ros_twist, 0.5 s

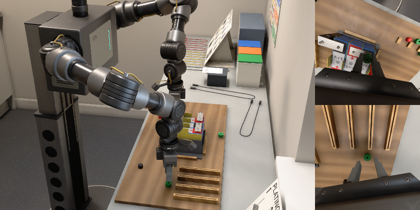R 499 -297 74, -1 0 -100, 35 -94 0, 38. L 438 34 145, 0 0 -100, -21 98 0, 24. Base. Camera 798 -1446 1009, -25 84 -48, 96 28 -1

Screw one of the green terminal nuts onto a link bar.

right_twist: {linear: {x: 0.000, y: 0.000, z: 0.000}, angular: {x: 0.00, y: 0.00, z: 0.00}}
right_gripper: {position: 0.038}
left_twist: {linear: {x: 0.001, y: 0.000, z: 0.000}, angular: {x: 0.00, y: 0.00, z: -0.21}}
left_gripper: {position: 0.000}
cmd_vel: {linear: {x: 0.000, y: 0.000}, angular: {z: 0.000}}
